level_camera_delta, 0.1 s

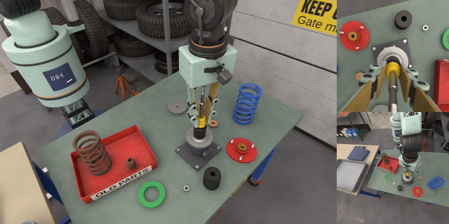R 77 473 437, 0 100 0, -94 0 -33, 30. Camera 665, -4 71 70, 100 6 0

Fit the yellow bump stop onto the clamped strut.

R500504500500500500496
